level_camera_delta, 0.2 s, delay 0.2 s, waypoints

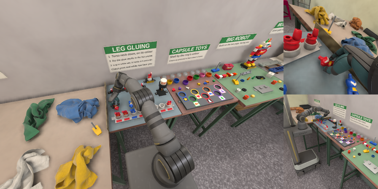R -186 627 445, 16 96 -23, -82 0 -57, 10, tips 13 23 105, 13 56 106, 5 36 62. Base. Head -15 48. Camera 1443, 0 74 67, 100 0 0

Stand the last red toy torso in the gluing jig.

R500494500501499501490t501509498i501491498m500500495 B500500500 E503497
